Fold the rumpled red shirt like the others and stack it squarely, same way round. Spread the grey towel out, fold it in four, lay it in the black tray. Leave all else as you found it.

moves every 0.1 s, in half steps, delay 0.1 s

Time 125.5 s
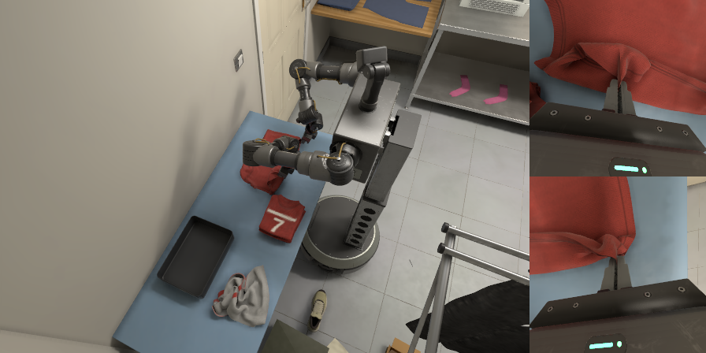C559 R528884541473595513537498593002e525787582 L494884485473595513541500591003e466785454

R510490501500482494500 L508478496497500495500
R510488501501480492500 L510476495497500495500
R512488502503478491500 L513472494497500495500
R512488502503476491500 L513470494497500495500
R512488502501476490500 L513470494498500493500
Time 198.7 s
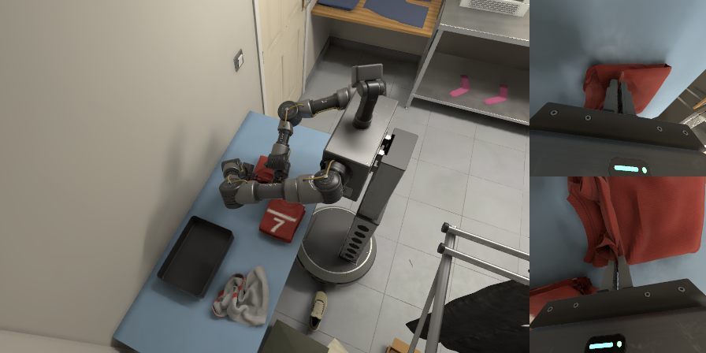C559 R488881470485597518541490591005e507788510 L458881483533587536532454583004e446786406

hold
L502500501
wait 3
R499502497499500502500 L499500497
R499504497497500503500 L497500495502500501500
R499504496495500503500 L497500495
R499502496493500502510 L499500496500500500510
R499502496493500502503 L499500497498500499504
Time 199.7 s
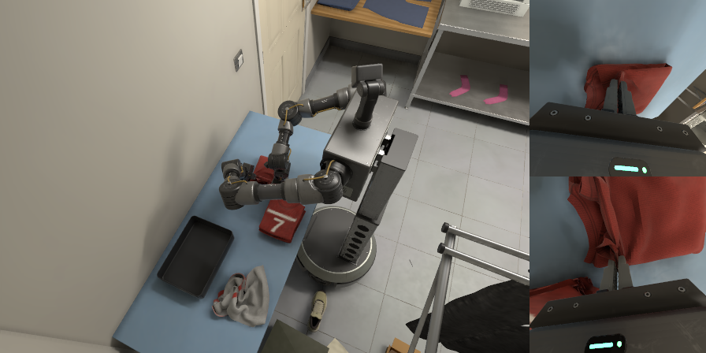C559 R487882469484597516541492591005e508789512 L457881483532587537532453582004e446786405

R498502499495498503507 L499498497496500501504
R498500499495498503500 L501498498495502503500
R499498497495500503503 L501498498494502504504
R499498497495500503500 L499498497494500504500
R499500497 L499498497492500504500
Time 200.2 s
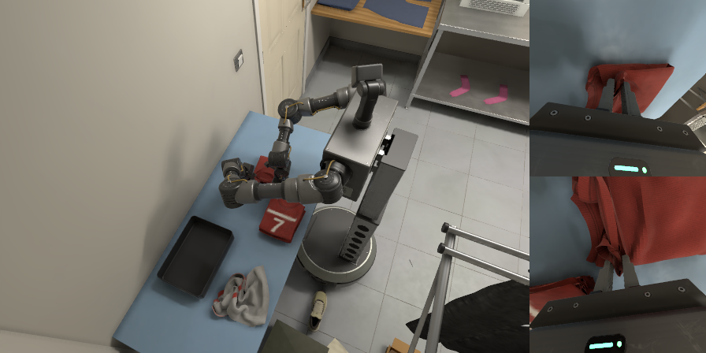C559 R487882468482598511541498591018e508789515 L457881482531589534534456583014e446785406

R499500497495500503500 L499500496491502503500
R498500493491500503500 L498500493488502504500
R496500492490498505500 L497502491485500506500
R494500492491498503500 L495502490485500508500
R494500487491498503500 L494502487485502508500
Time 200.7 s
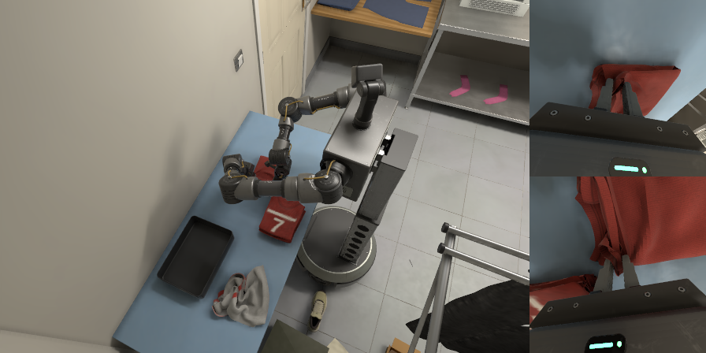C559 R486882467479598505540504591018e508790519 L457881480528592526535465587018e446783411

R494502487491500503503 L492502485485502506500
R494502487492500506500 L493502483485502506500
R494500487492498506500 L495502484485502506500
R494500487490498505497 L493500483485500508500
R495498490491500503500 L493500483485500508503
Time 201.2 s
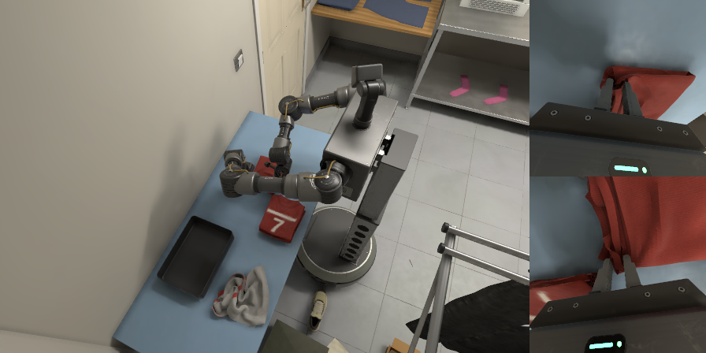C559 R485882464476597497539512591021e509791522 L455881477523596513538478590018e446780416

R497494491493500502510 L491498482485502508500
R497490491495498503504 L492494480484502510504
R496482492495498503500 L492490480482502511500e505476529
R497476495495500503500 L493486483484502511503
R501474498497500501503 L497482489489500507500
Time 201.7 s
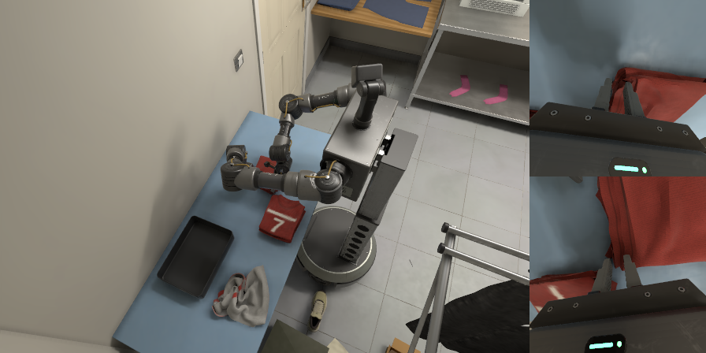C559 R484880462473596491538519591022e509791525 L453881472516599500540494591022e447777422

R502474501501500498506 L502480494497500503503
R503474503503500497500 L502478494499500502500
R505472504503500497503 L502476494501500503503
R506470506503500497500 L504472495501500503500
R507468511501500496503 L503466497501500503503
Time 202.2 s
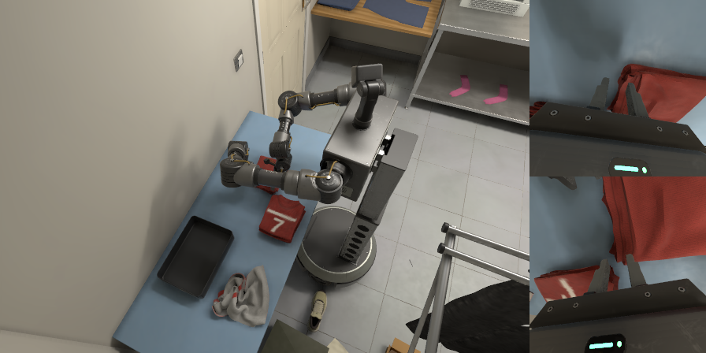C559 R484874462474596491538518591031e508786525 L453875470511599495540500591031e446772422

R510466514501500496500 L503464497
R510464516503500497503 L503462499499500502503
R511464516e492454506 L503458499501500503500
R513460517503500497503e490438505 L501454496501500503503
R516458520e494442513 L501452496
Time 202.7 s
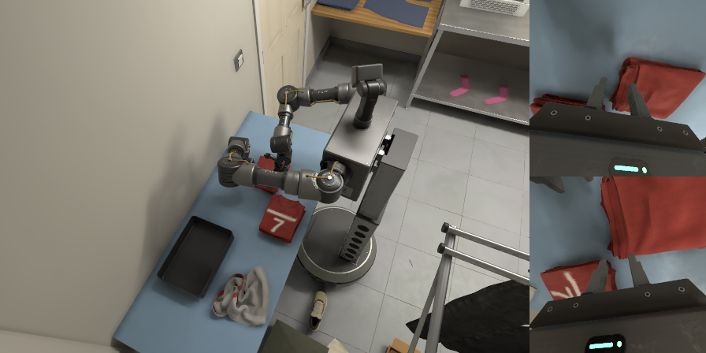C559 R486865465477597493538516591037e507779527 L453866469509600496541500591037e445766419

R516460522503502497500e496450511 L501454498
R510474516e497466508 L502468501500500500500
R504490508501500498500e499482504
hold
R498500499
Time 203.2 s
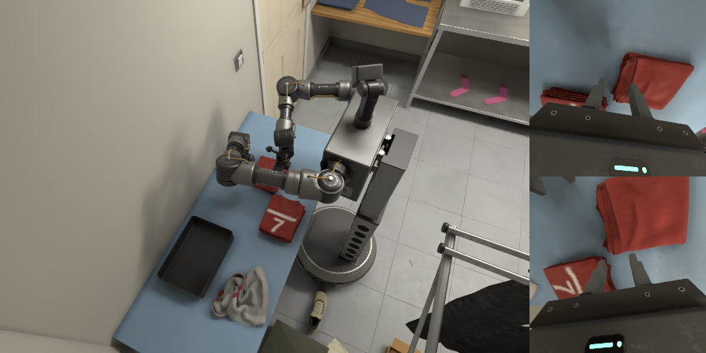C559 R489857469478597495539514591040e506768529 L454857469508600497540500591040e444759417

hold
L500500500 B500500497
B500500489
B500500477
R501500503 L501500503 B500500464
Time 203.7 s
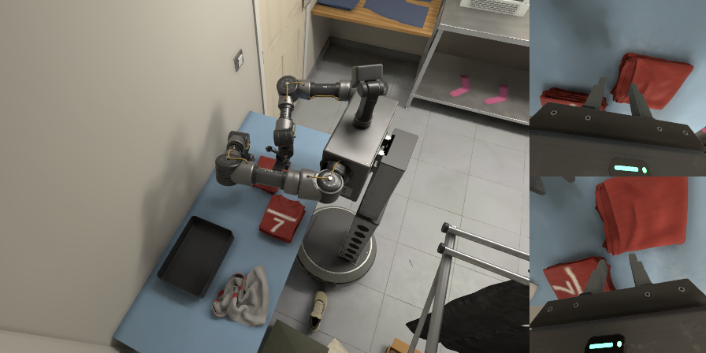C559 R489857470479598495540514591040e507768530 L454857470508600497542499591040e444759419

L503500505 B500500453
B500500444
B500500437
R502500501 B500500431
R502500501 B500500426
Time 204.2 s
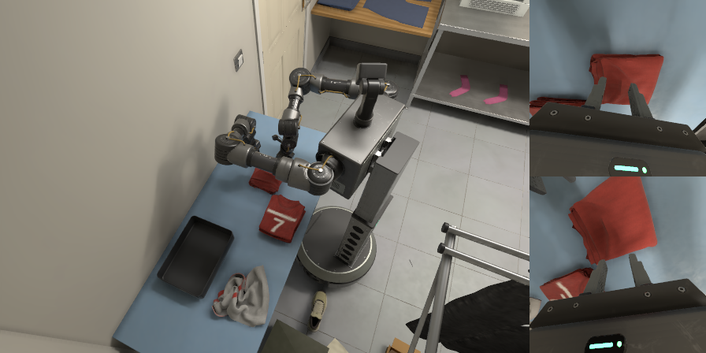C559 R495857488478598499556514581040e524768543 L460857494508600495558499582040e442759445

L501500503 B500500424
B500500425
B500500427
L501498498 B500500430
B500500436
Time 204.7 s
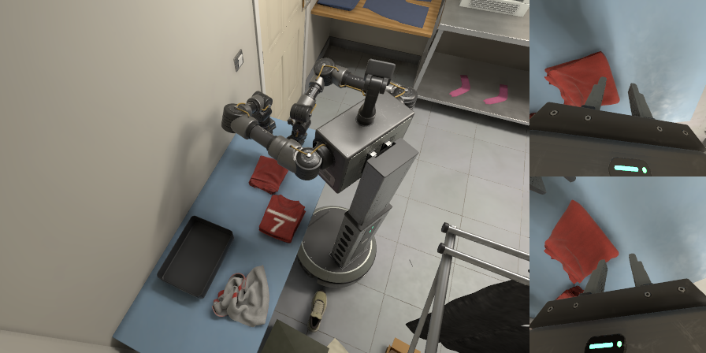C559 R511858511479598505577514562040e554768556 L479858528506600493579500562040e447760486

B500500444
B500500453
L499500497 B500500464
B500500476
R497500497 L497500497 B500500487
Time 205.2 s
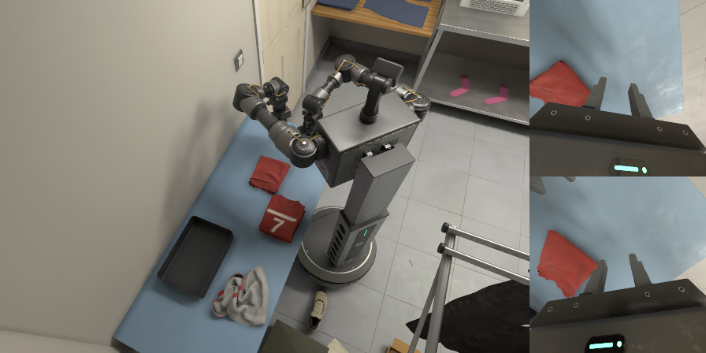C559 R526857524480598509588514546040e576768560 L498857546504600492589500545040e458759512

L497500497 B505500496
B518500500
L497502503 B531500501
B535500501
B530500501
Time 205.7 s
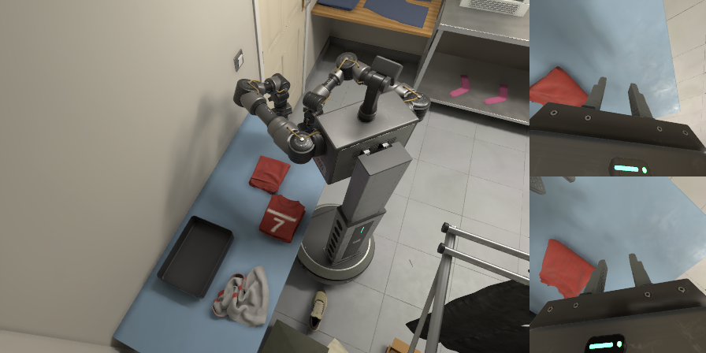C559 R525857530480597511589514544040e576768566 L498857553504600493590499543040e457759522

B517500501
B504500503
B499500509
L507490479504500501500 B499500517
B499500524
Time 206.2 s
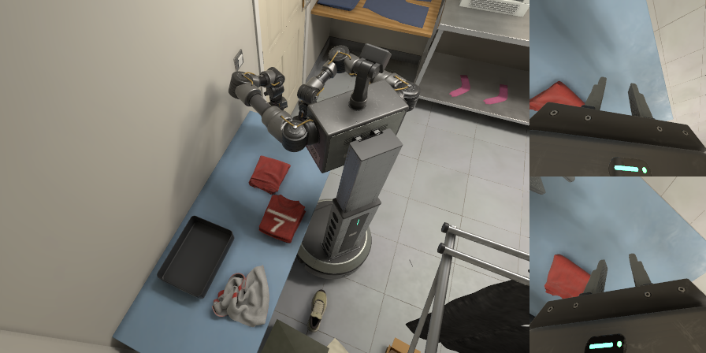C559 R520858540480598509588514544040e571768574 L493858563505600492590500544040e453759527

R496502507 B500500531
B500500538
B501500544
R499498496 L499498496 B500500550
B500500557
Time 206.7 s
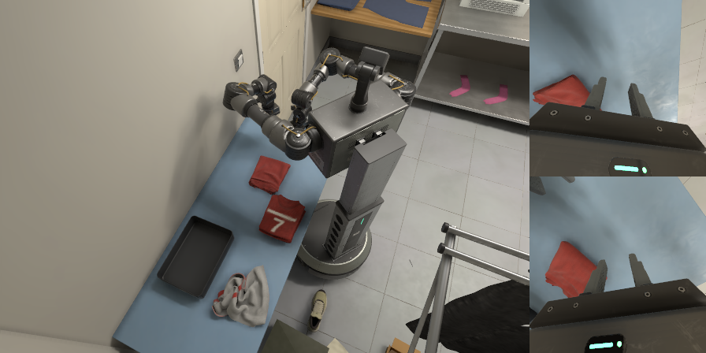C559 R511858532479598507582514555040e558768572 L481858551505600493584500555040e445759511

L501496492 B499500562
B500500567
B500500570
B500500574
B500500577
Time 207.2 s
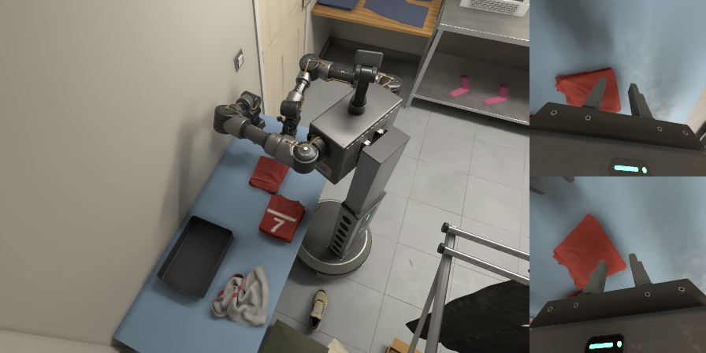C559 R496858513478598502566514573040e531768564 L462857524507600495568499573040e437759477

R502498494 B500500578
R501498496 B500500581
B500500583
L500500500 B500500582
B500500582
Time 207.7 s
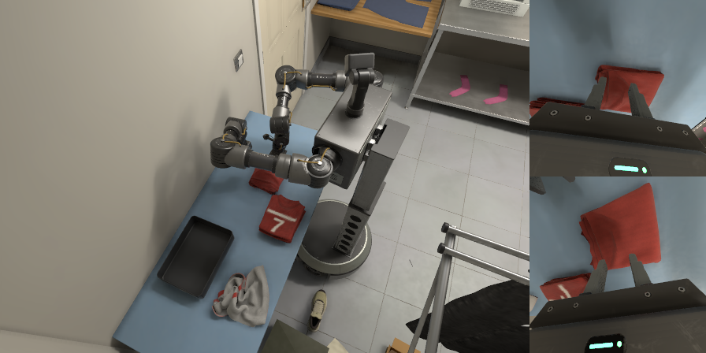C559 R484857485478598495541514590040e502768545 L448857485508600497543499590040e438759434

B500500582
B500500581
B500500577
B500500575
B500500570
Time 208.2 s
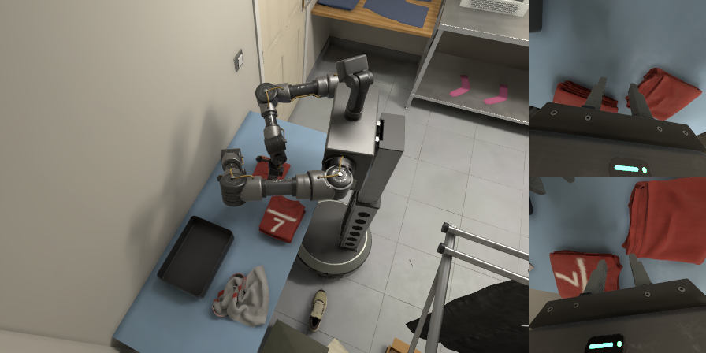C559 R481857455481598489512514598040e480768517 L447857444509600500513499599040e453759392

B500500567
B500500562
B500500558
L501500503 B500500551
B500500544
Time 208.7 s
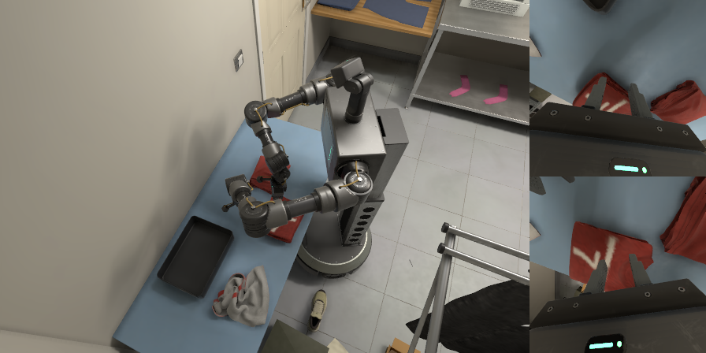C559 R485857431484598484487514598040e468768491 L455857412508600502488499599040e474759363

B500500538
R499500504 B500500532
L499500502 B500500525
B500500518
L499500504 B500500510
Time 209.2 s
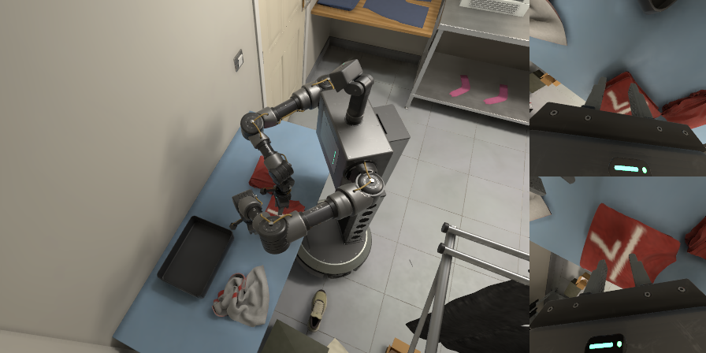C559 R490857419487598482473514595040e465768476 L463857396508600503474499597040e488760350

L499498504 B498500504
B488500500
B474500499
R508496503 B466500499
B469500500
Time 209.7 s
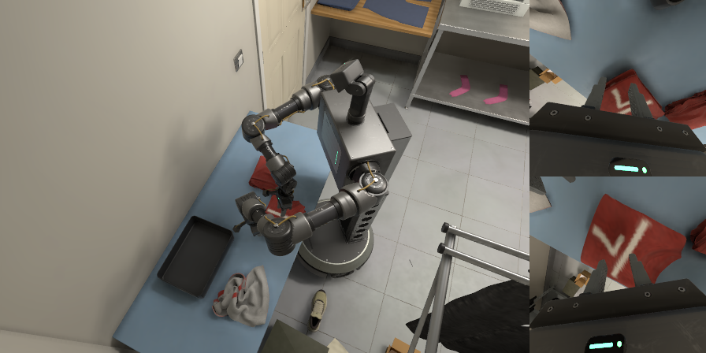C559 R494858418488598482472514595040e470768475 L467858395509600503472499596040e495759350

B481500500
hold
hold
hold
hold
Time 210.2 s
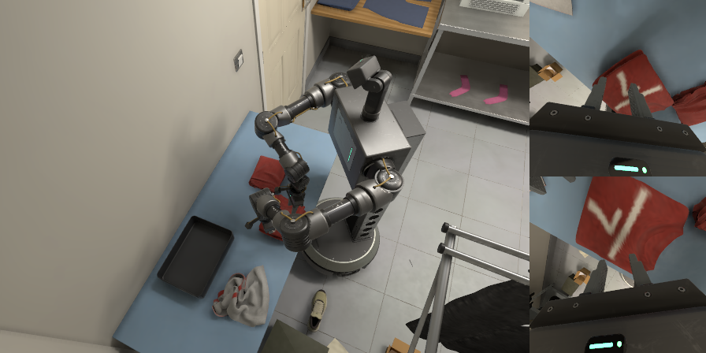C559 R505857420487598482471514595040e479768477 L478857397508600503472499596040e504759352

hold
hold
hold
hold
hold
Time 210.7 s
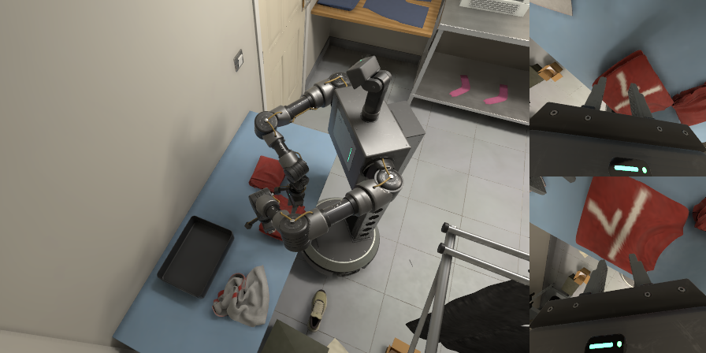C559 R505857420487597482471514595040e479768477 L478857397508600503472499596040e504759352

hold
R503498503
R499496516501502498500 L504496506499502502500
R489494532503506497503 L504496512499504502503
R482492547506508496500e485470527 L504496518502508501500
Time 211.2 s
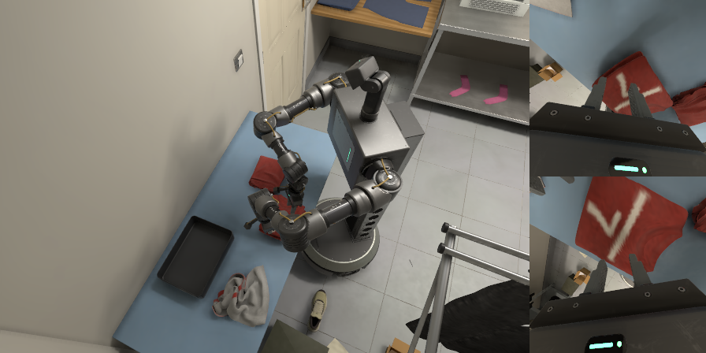C559 R505857421487598482472514595040e478768478 L478857397508600503473499596040e504759352

R479492558506508496504e482460534 L507494523502510501500
R479490565506510496500e477470545 L510492528501510503500
R477490570506512494500e475484557 L510492533501512504500
R469490576509514492500e474488565 L509494537501514504500
R463492579509514490504e477488570 L508494539503514503505
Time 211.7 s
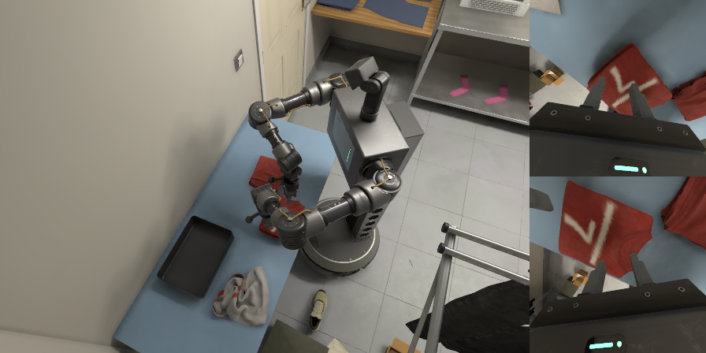C559 R499855436490599488480510598044e473762488 L480856403506600503481498598043e502758354

R463494580509514490500 L509496543503514503500
R461496580509516490500 L510498546501516504500
R455496578511518491500 L510498552501518504500
R451498577510518489504 L511498556503518505503
R446500573506518487500 L509500562505518504500
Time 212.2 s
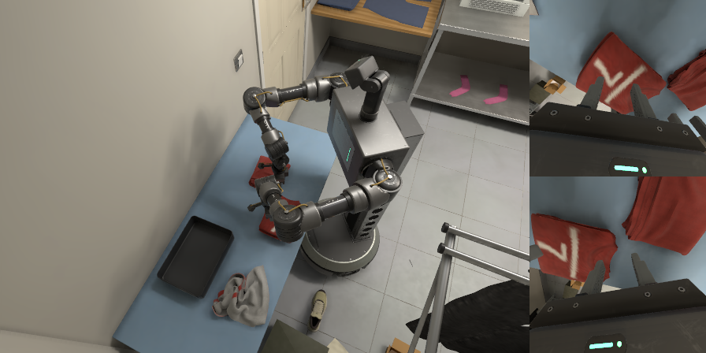C559 R489853456497600497494503600048e468759507 L482855414503600504495496600048e499758361

R440504567503518486500 L505502567505518504500
R433508562503518486500 L503506573505518504500
R428512558501518484503e499502567 L503510579505518504503
R431516551501518484500 L503514579506518502500
R434518541501518485500 L501516578506518502500
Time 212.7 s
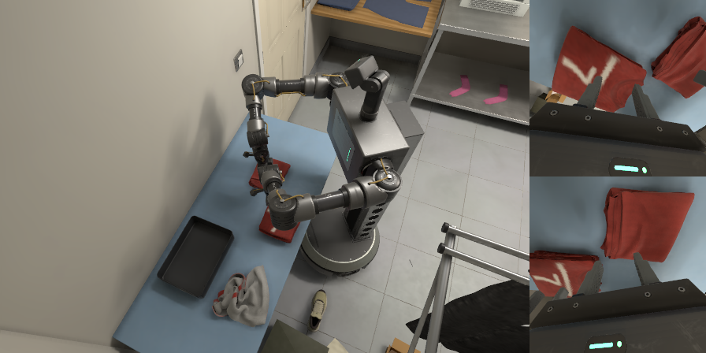C559 R474855472510600500511499599055e467760527 L483856432500600508511492599054e496760373

R444520530501518485500 L501516572505518504500
R456520519501518485500 L502516564505518504500
R470522509501516490500 L505518556505516504500
R478524501504514495500 L505522550503512503503
R485526499505512497500 L503524543503510505500
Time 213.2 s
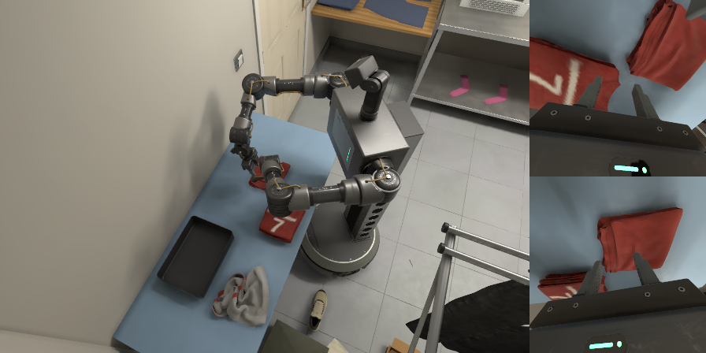C559 R460860480522598498525496597055e467764531 L484860450500599512526489596054e493765387

R485528499505510497500 L504526539501510504500e499514542
R486528497505508497500 L503528535501510503500
R488530498505508497500 L504528533501510503500
R492528497504508499500 L504528527501508503500
R492526497503508499500 L503528522503508503500
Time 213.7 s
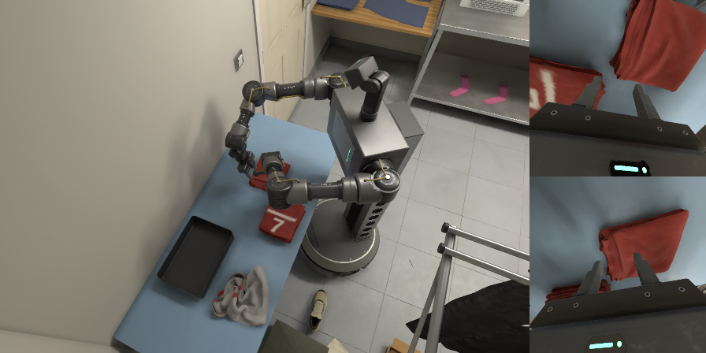C559 R457867479525597500534491594055e467769525 L485867460498599513535489593057e493770397

R494524498503508499500 L503526518503508503500
R494524498503506499500 L501524515501506503500
R497520497503504499500 L503520511499504502500
R499516497503504499500 L503516509500504500500
hold
